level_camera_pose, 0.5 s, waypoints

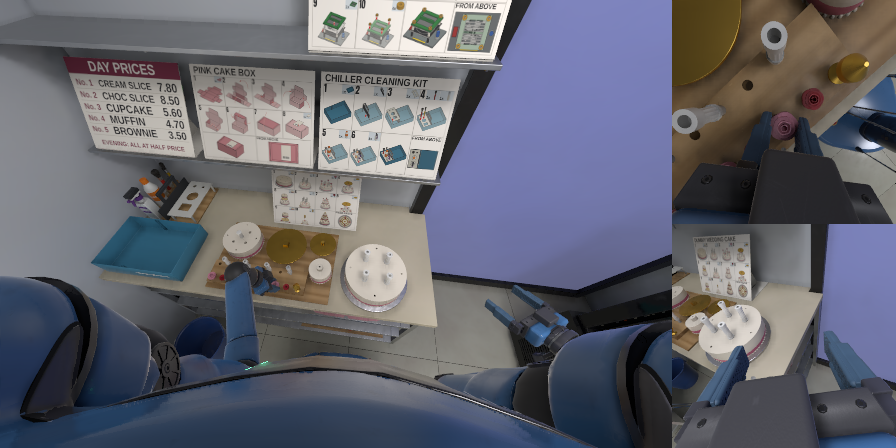R 483 649 198, -36 41 84, 92 0 40, 94. L -253 893 325, 30 94 17, 49 0 -87, 31. Base. Camera 940, 0 82 58, 100 0 0
R621662299464541584592500540094 L437723331530594517549500413031 B500500500

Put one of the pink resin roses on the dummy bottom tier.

L438714332530594517549500413001
